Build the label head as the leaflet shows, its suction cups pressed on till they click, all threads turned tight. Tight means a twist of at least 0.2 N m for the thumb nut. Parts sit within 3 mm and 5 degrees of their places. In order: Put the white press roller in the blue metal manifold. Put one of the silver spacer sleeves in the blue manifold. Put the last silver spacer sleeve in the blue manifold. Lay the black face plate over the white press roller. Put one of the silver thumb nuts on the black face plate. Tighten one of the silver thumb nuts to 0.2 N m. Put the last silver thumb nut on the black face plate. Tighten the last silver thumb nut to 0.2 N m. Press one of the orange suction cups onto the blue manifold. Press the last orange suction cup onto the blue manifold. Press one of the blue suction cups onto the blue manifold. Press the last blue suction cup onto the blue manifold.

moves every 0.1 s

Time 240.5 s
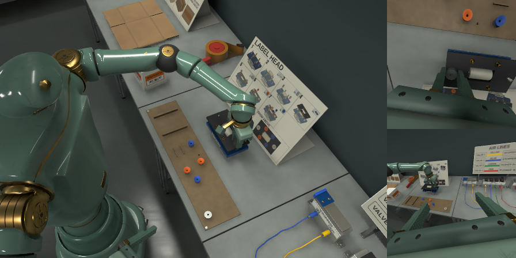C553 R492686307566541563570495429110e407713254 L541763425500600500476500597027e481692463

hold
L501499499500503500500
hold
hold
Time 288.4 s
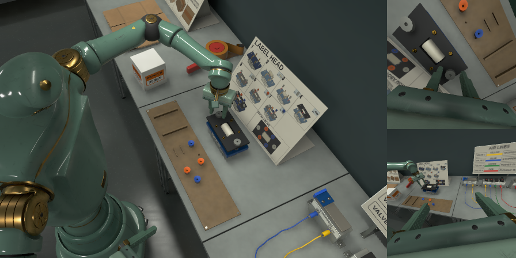C553 R492686307566541563570495429110e407713254 L524758454500600493409503542041e465688498

L483497475489485501500
L483499474489484501500
L483502473489484501500
L484503473489484500500
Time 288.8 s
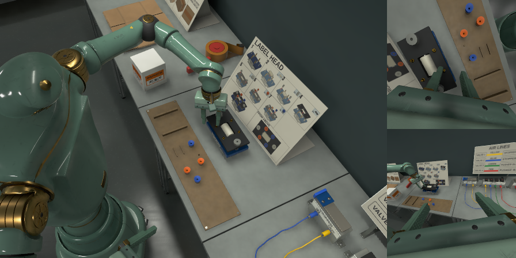C553 R492686307566541563570495429110e407713254 L517758443502598478402507519041e462692502

L485506474488484500500
L485507475488484501500
L486508475489484501500
L487509475489485500500
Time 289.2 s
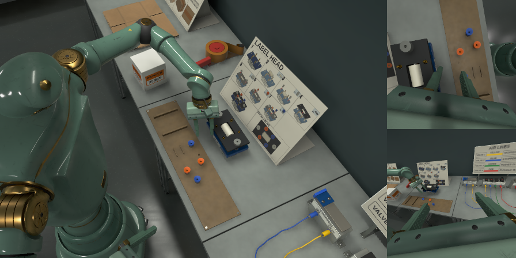C553 R492686307566541563570495429110e407713254 L511761432509593465400507495041e459698505

L488511475489485500500
L489513476489484501500
L491516478488484501500
L493518480489484500500
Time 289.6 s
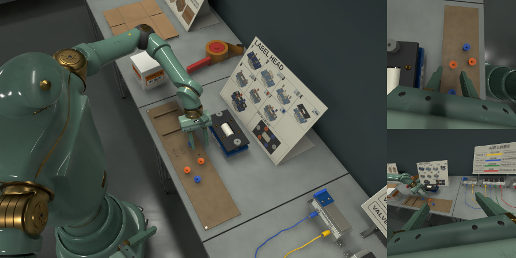C553 R492686307566541563570495429110e407713254 L507767422517587453404503471041e456705506

L497518485490486500500
L499516489492489500500
L500510495495494500500
hold
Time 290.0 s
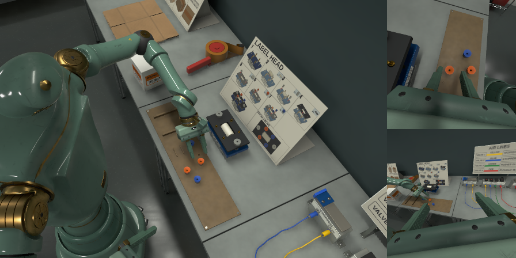C553 R492686307566541563570495429110e407713254 L506772418523582448409500459041e454711506

hold
hold
L500500500
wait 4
L502506499
L503513497501499500500
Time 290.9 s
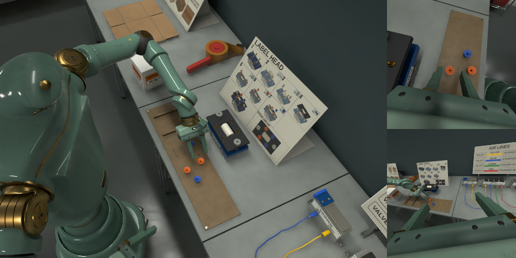C553 R492686307566541563570495429110e407713254 L507773418523582448409500459041e454712505

L503518495
L503518495
L503516495
L502513496
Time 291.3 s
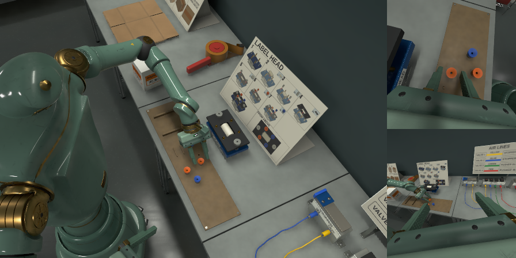C553 R492686307566541563570495429110e407713254 L508781416524583449409500458041e455716502

L501507498
hold
hold
hold
L499499500500500500460
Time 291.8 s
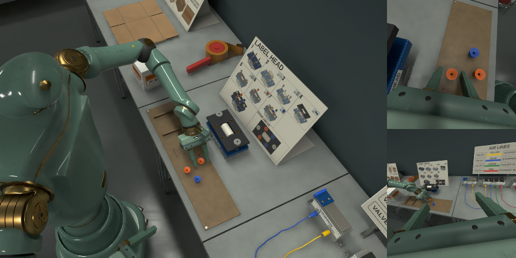C553 R492686307566541563570495429110e407713254 L508782415524582449409500458041e456717501

hold
L500500500
hold
L500494500
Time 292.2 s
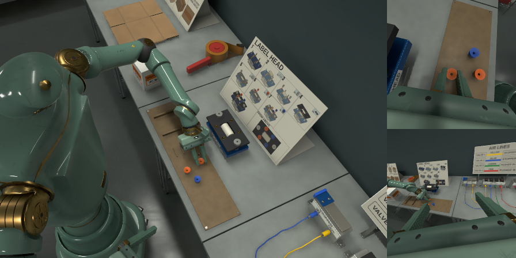C553 R492686307566541563570495429110e407713254 L508782415524582449409500458021e456717501

L500484501500499500500
L502472504500497500500
L506462511500495500500
L510458520500493500500
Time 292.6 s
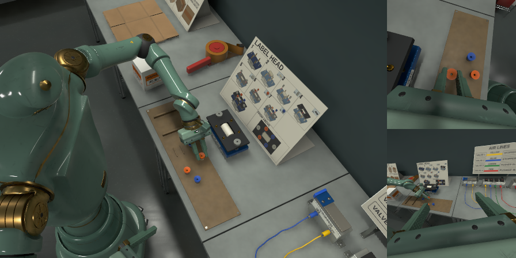C553 R492686307566541563570495429110e407713254 L510772417526582450411501455021e455712504

L515461529500492500500
L519469536500492500500
L522475541499492500500
L524482544499492500500
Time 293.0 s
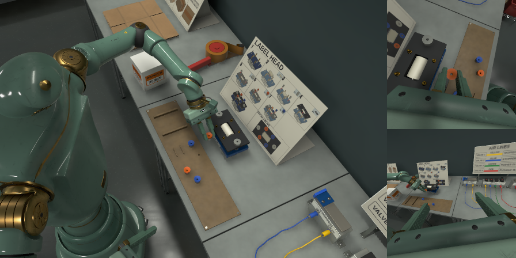C553 R492686307566541563570495429110e407713254 L517759431532582453417500445021e450705510

L525487546500492500500
L525492545501492500500
L526495544500492500500
L523500536500493500500e498496502
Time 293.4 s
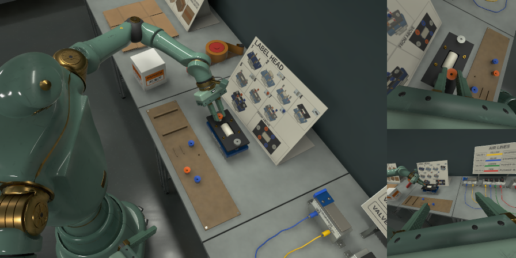C553 R492686307566541563570495429110e407713254 L528755450536582456423500436021e447702513

L518504524500495499500e502498499
L511505512501497499500
L504503505
L500500501500499500500
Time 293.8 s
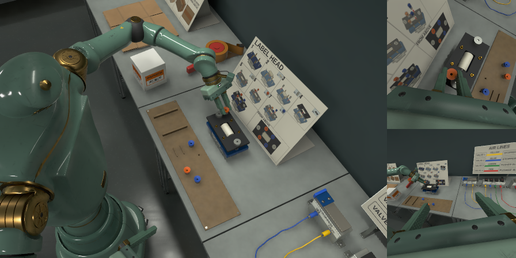C553 R492686307566541563570495429110e407713254 L533756457539582459427500432021e448702513

hold
hold
L500500500
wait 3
L505499494
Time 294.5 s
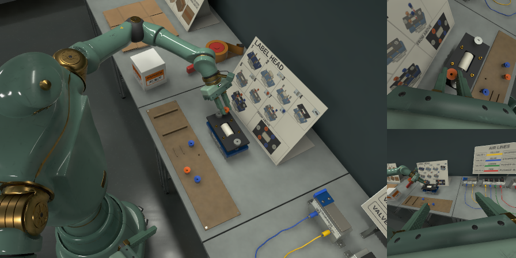C553 R492686307566541563570495429110e407713254 L533756457539582459427500432021e448702513

L510500489
L513501486
L513501487
L508502491
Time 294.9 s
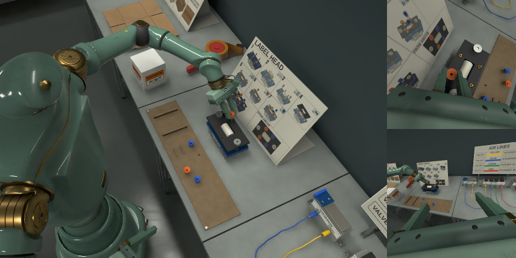C553 R492686307566541563570495429110e407713254 L539757451539582458427500432021e453703509

L503504496
L501506499
L500506500
L499506500
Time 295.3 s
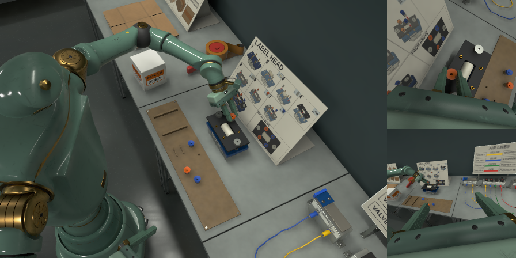C553 R491686307566541563570495429110e407713254 L539759450539582458427500432021e454704508

L499507501
L500508500
L501504500
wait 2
L500504500
